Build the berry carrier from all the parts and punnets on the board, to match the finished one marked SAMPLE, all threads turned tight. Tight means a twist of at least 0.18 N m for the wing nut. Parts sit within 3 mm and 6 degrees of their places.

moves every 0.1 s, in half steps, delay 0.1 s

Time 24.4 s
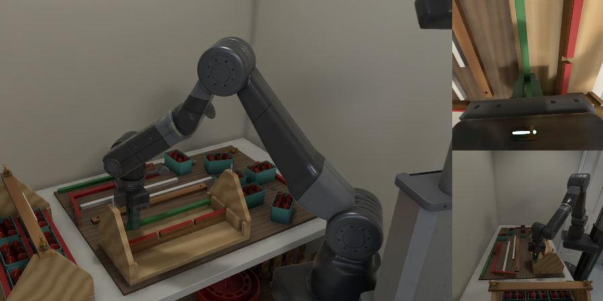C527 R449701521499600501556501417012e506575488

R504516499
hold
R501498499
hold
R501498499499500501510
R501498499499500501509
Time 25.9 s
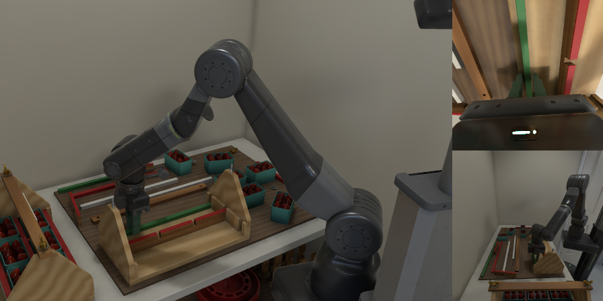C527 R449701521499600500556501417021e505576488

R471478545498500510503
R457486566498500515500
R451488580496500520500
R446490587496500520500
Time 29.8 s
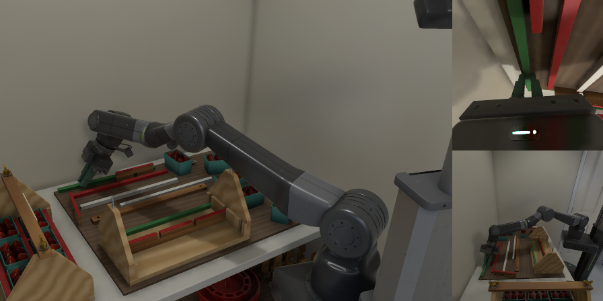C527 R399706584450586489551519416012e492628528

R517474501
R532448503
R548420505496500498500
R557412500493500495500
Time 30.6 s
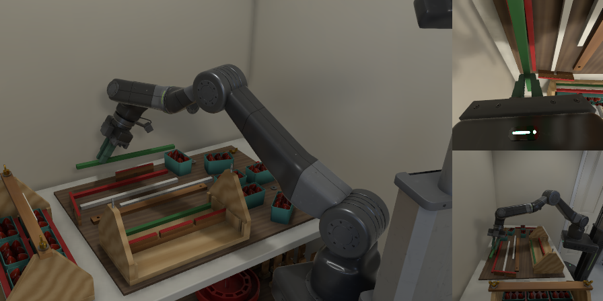C527 R417681580452586484551513415012e504600525

R574446433490498492500
R573450429490498492500
R572454424492496494500
R572456421492496494500
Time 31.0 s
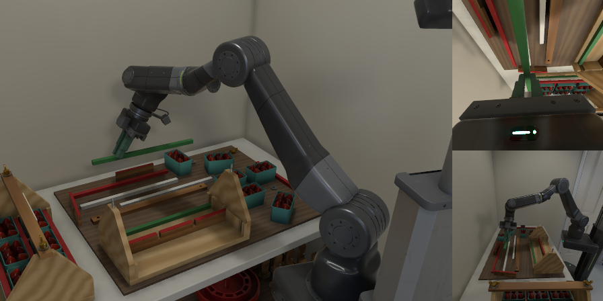C527 R433670566456587478552505415012e515581517

R570460420490498492500
R569462418490498492500
R569464416490498492500
R568466414492498494500
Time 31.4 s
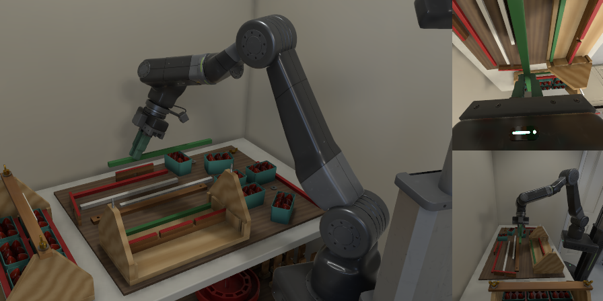C527 R448661548460587472554498416012e527566506

R567470413492498494500
R567474413490498492500
R565476411490498492500
R563480408492498494500
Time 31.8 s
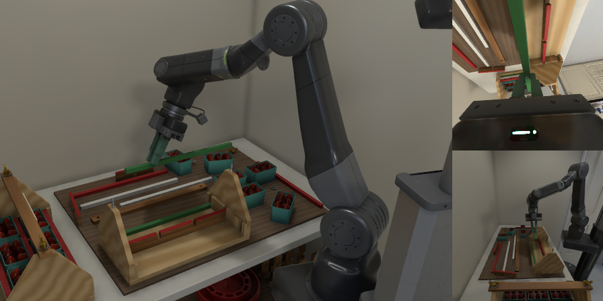C527 R463655529465587466554490416012e539556495

R563486405492498494500
R558494407492498494500
R544508412490498495500
R527526419490498495500
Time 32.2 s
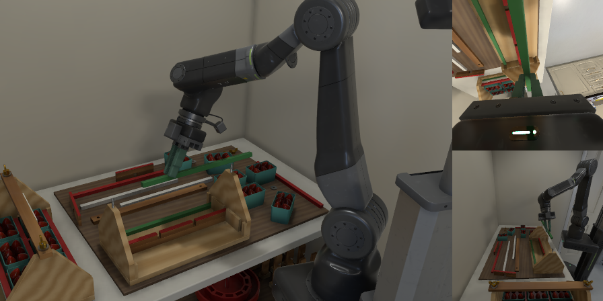C527 R476653509468586461554483418012e552549483

R506548438492498494500
R487566453
R475578458497498497500
R474580456
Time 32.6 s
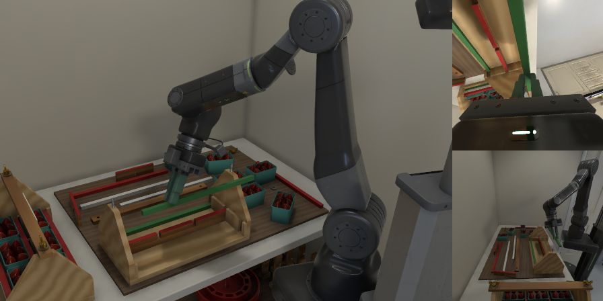C527 R475666496472585456555477419012e549550482

R479568465
R488546475
R495522488
hold
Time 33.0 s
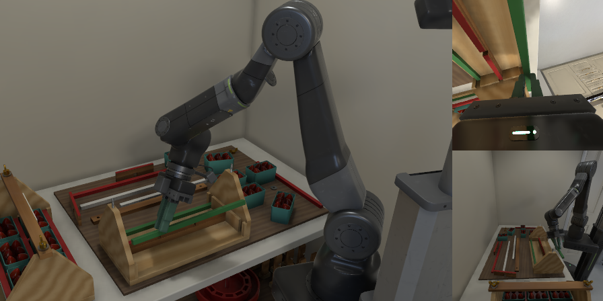C527 R471679489473585456555476420012e536554483

hold
R503498500
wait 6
R501500501
hold
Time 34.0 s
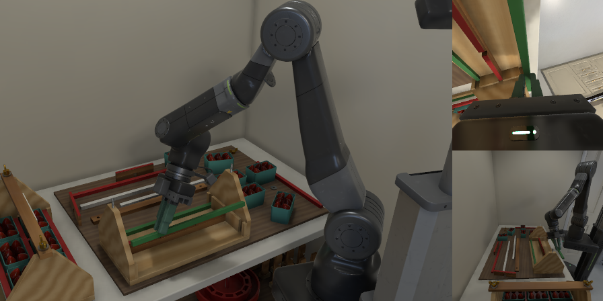C527 R471679489472585456555476420012e536555484

hold
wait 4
R503500500
R504508502
R504528502
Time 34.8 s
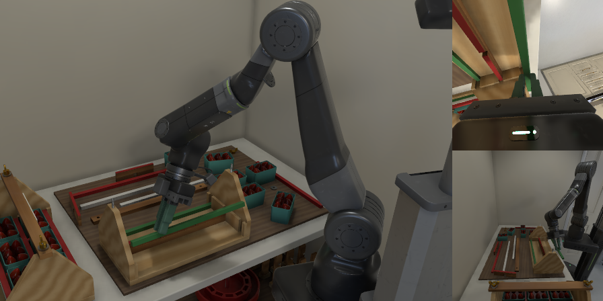C527 R471680489472585456555476420012e535555484

R503544500
R500550500500502500500
R501544501
R500526506
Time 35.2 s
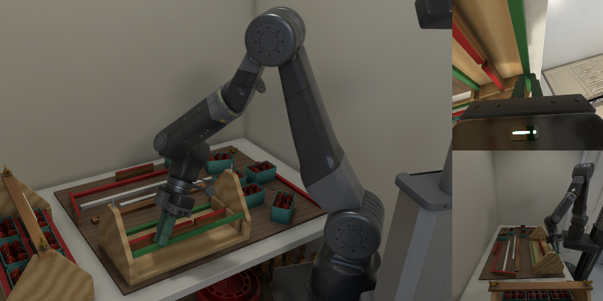C527 R471689489472585456554476419012e529559487

R497510508503500500500
R498504504511500506500
R501506499521498514500
R503508497526500517500
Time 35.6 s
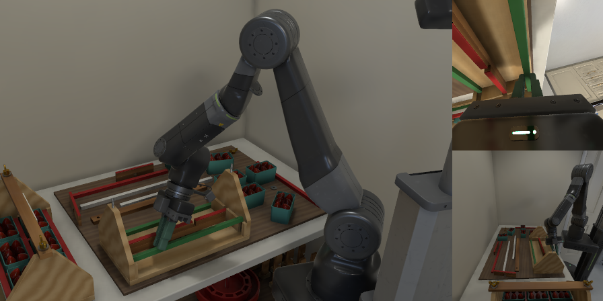C527 R470692490469587461555483418012e526560487

R503512497526500517500
R504524499515500511500
R503532500
R503534500
